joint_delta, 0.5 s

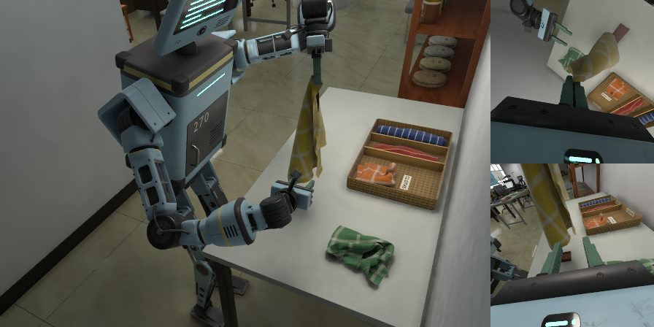R joints 48 33 -29 93 111 -71 -64, 484 -105 1044, 0 96 -27, 100 0 1, 40. L joints 113 24 -58 93 97 -101 -89, 462 54 1304, 21 -37 -91, -25 88 -41, 2. Torso joints 497. Base. Camera 809 -987 1825, -41 69 -60, 88 46 -7

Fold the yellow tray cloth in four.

R503492499495500503497500 L509508491512506511407498 B500500500
